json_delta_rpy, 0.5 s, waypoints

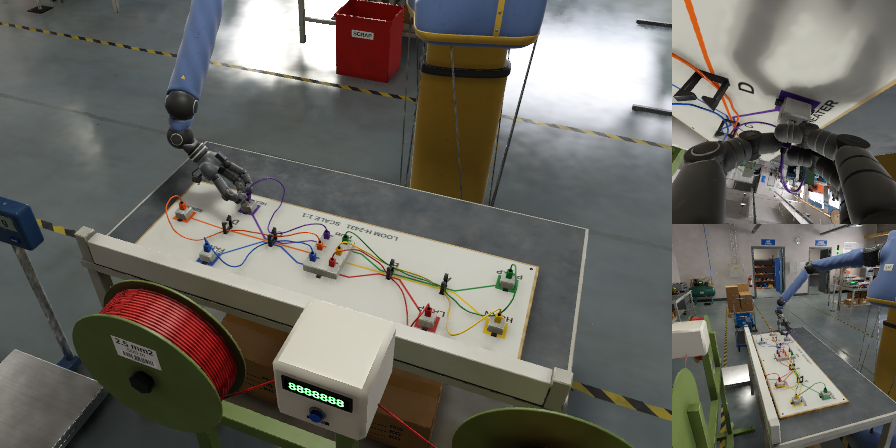R 574 -669 72, 13 72 -68, -99 4 -14, 0, tips 0 -13 161, 15 -1 156, -15 15 162. Base. Camera 1975 -196 1184, -76 -11 -64, -13 99 0

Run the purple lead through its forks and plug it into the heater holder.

{"arm": {"position": {"x": -2.1, "y": -1.2, "z": -4.7}, "rotation": {"roll": 1.8, "pitch": -0.8, "yaw": 1.4}, "thumb": {"thumb_x": 0.0, "thumb_y": 16.8, "thumb_z": -10.8}, "index": {"index_x": 0.0, "index_y": -4.6, "index_z": -3.7}, "middle": {"middle_x": 0.0, "middle_y": -23.0, "middle_z": -15.1}}}
